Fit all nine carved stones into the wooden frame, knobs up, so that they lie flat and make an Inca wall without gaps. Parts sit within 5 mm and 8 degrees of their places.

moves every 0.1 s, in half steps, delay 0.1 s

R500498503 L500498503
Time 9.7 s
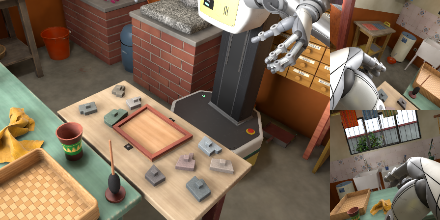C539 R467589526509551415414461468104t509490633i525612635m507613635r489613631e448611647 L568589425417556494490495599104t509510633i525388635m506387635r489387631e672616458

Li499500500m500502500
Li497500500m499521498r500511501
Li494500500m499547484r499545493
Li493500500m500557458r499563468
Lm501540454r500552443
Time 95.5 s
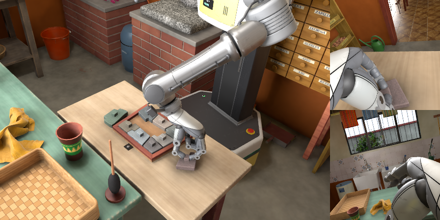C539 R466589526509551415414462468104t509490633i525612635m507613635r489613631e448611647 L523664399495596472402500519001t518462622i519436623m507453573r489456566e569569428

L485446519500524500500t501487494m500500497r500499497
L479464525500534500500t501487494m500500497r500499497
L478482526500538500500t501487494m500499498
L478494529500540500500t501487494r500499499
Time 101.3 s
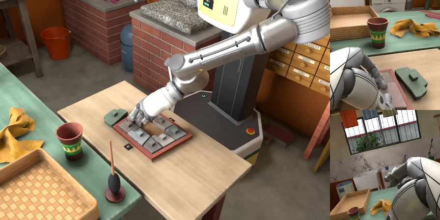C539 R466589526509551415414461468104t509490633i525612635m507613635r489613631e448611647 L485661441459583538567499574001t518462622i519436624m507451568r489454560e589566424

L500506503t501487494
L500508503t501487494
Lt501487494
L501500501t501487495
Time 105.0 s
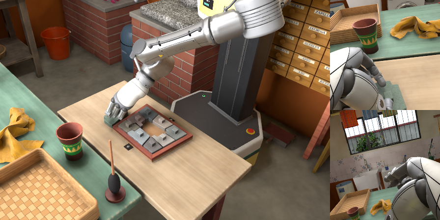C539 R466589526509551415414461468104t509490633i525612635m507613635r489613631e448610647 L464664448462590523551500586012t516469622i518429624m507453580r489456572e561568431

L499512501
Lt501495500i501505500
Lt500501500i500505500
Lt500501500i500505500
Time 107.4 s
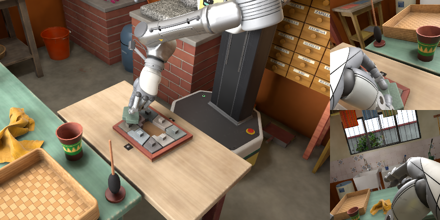C539 R466589526509551415414461468104t509490633i525612635m507613635r489613631e448610647 L480654440456590494487501599003t517463623i519436624m507451568r489454560e561563432

L534498485500460500500t501486494
L534498485500462500500t501486494
L532498486499462499500t501486494
L534498488501460499500t501486494
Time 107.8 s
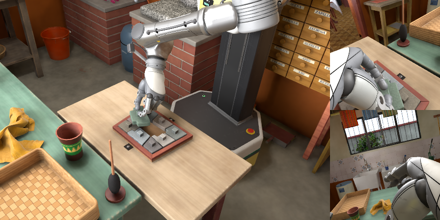C539 R466589526509551415414461468104t509490633i525612635m507613635r489613631e448610647 L487654436459590482461500592003t517463623i519436624m507451568r489454560e560565432

L534498488500460500500t501486494
L532498486500462500500t501486494e486508506
L529504486499464499500t501486494
L527510489499468499500t501486494
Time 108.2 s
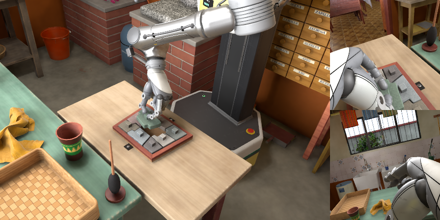C539 R466589526509551415414461468104t509490633i525612635m507613635r489613631e448610647 L494654432467590471435500576003t517463623i519436624m507451568r489454560e558567433

L520520494500478500500t501486494
L511524497500486500500t501486494
L507516498t501486494
Lt501486494
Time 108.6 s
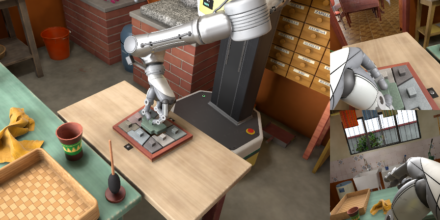C539 R466589526509551415414462468104t509490633i525612635m507613635r489613631e448610647 L497659431471590467426501567003t517463623i519436624m507451568r489454560e556571433

Lt501485494
L501496501t501485494
Lt501486494i503514493
L501494501t501486494
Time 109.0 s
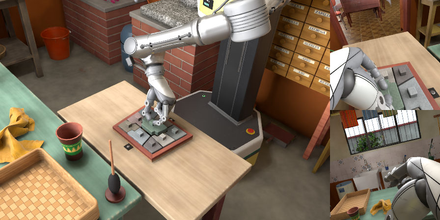C539 R466589526509551415414461468104t509490633i525612635m507613635r489613631e448610647 L497659431471590467426501567003t517463623i519436624m507451568r489454560e556571433

L500490503497502500500t500486494
L500488503t500486494
Lt500486494
Lt500486494
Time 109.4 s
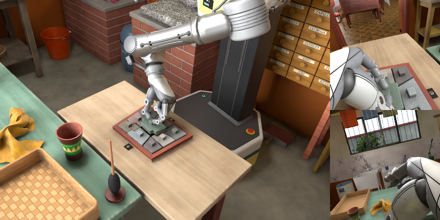C539 R466589526509551415414461468104t509490633i525612635m507613635r489613631e448610647 L496658431470589466427501568003t517463622i520436624m507451568r489454560e556570434

Lt500486494
L504498501t500486494
L504500501503494500500t500486494
L503504503503486500500t501486494
L503506503t501486494
L503508503t501486494
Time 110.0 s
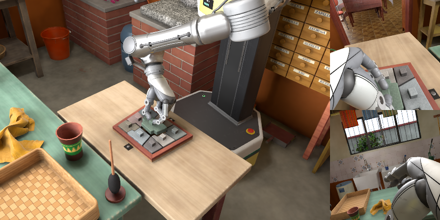C539 R466589526509551415414461468104t509490633i525612635m507613635r489613631e448610647 L497659431472590466423501564003t517463622i520436624m507451568r489454560e555572434

L503506500t501486494
L503508500t501486494
L503508500t501486494
L503508503t501486495
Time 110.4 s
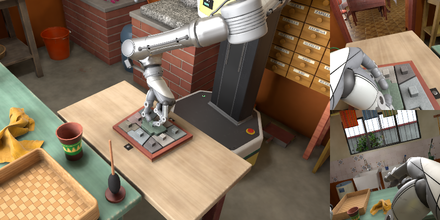C539 R466589526509551415414461468104t509490633i525612635m507613635r489613631e448610647 L497661431473590466423501563002t518462622i520436624m507451568r489454560e555573434

L501506501t501486495
L501506501t501486494
Lt501486494
L503500503501500501500t501486494
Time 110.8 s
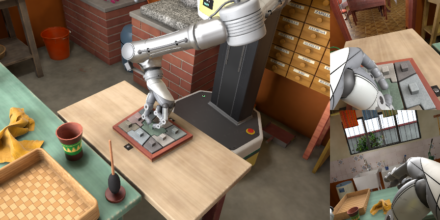C539 R466589526509551415414461468104t509490633i525612635m507613635r489613631e448610647 L497663431473590465423501563002t517463622i520436624m507451568r489454560e554574434

Lt501486494
L503500500t501486494
L503496500t501486494
Lt501486494
Lt501486494
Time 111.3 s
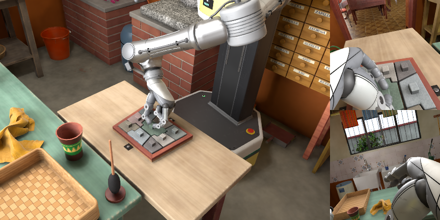C539 R466589526509551415414461468104t509490633i525612635m507613635r489613631e448611647 L497663431472590466422500563003t517463622i520436624m507451568r489454560e555574434

Lt501486494
L501498501t501488495i501512494
L501500501t500495498i500505498
Lt500501500i501500500
Li501499500
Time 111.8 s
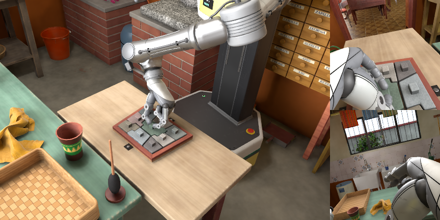C539 R466589526509551415414461468104t509490633i525612635m507613635r489613631e448610647 L497663431472590466423500563003t517463622i519436624m507451568r489454560e554574434

Lt500501500i500498500
L501496499t500502500
L501494499t499503500i499497500
L501488501t499506500i499494500m500501502r500501502
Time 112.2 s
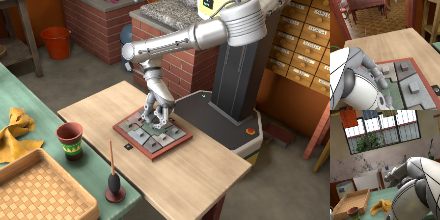C539 R466589526509551415414461468104t509490633i525612635m507613635r489613631e448611647 L497662431472590466423500563006t517465622i519434624m507451568r489454560e555574434

L501484501m500501506r500501506
L503486500i499497500m500500506r500503507
Lm500500507r500502507
Lm500500506r500501505
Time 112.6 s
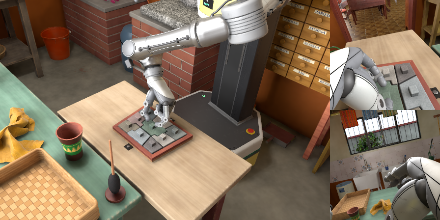C539 R466589526509551415414461468104t509490633i525612635m507613635r489613631e448611647 L497660431472590466423500563013t516470622i518429624m507452575r489457568e555573434

Lm500501505
L501498501r500500502
L503484500
L506464500m500500501
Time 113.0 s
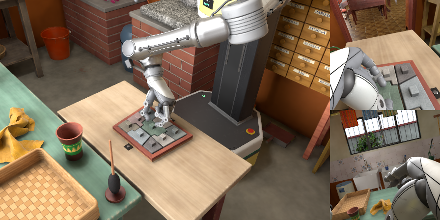C539 R466589526509551415414462468104t509490633i525612635m507613635r489613631e448611647 L497659431472590466423500563013t516470622i518429624m507453580r489457571e555572434

L514442500
L523426499
L531416496t499504500i499496500
L538416495t499507500i499493500
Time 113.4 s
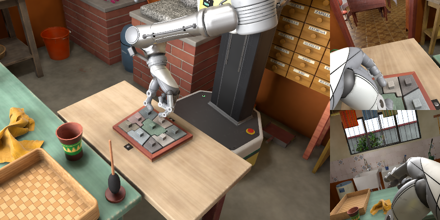C539 R466589526509551415414461468104t509490633i525612635m507613635r489613631e448611647 L500648431472590466423500563013t516470622i518429624m507453580r489457571e559566432

L542418493t498510499i498490499
L544422495t498511502i499489502e544434500
L540432496t497512506i499489506e536434506
L535440498t497512508i500494506
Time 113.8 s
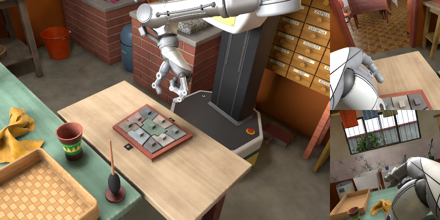C539 R467589526509551415414461468104t509490633i525612635m507613635r489613631e448611647 L509630430472590466423500564034t514484625i516414627m507453580r489457571e572550431

L528454496t498506505i500495505
L523468497
L513482498t500501500
Lt500501500
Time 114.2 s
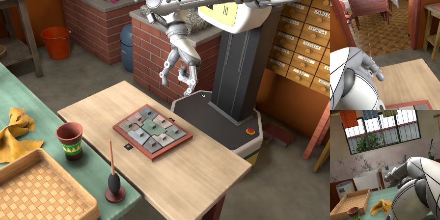C539 R467589526509551415414461468104t509490633i525612635m507613635r489613631e448611648 L514623429472590466423500563043t512490630i516409632m507453580r489457571e577546431

Lt500499500
hold
hold
hold
